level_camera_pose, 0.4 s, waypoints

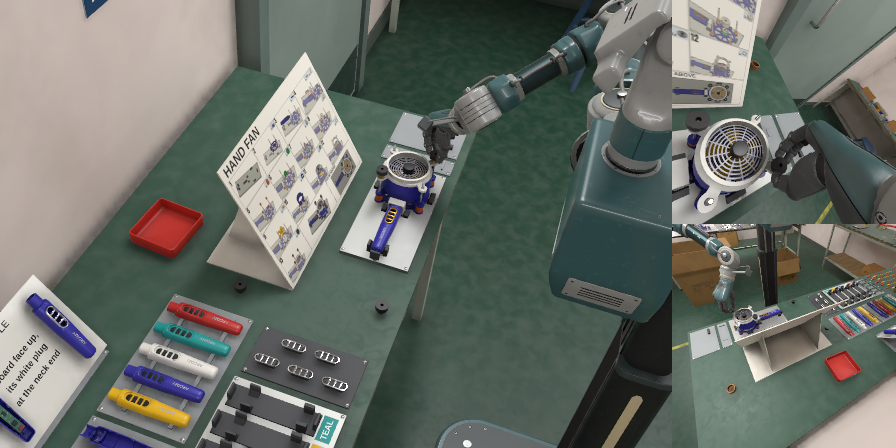R 277 1106 1299, 3 100 1, -34 0 94, 18, tips 15 30 124, 24 62 126, 6 62 125, -10 43 56, -22 42 51. Base. Camera 1963, 4 72 69, 100 -5 0
R569777575503600501466500594018t500500500i500500500m500500500r500500500l500500500 B500500500

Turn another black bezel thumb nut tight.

R569777575504600502547497588003t502514496i498491497m500495498l501499501
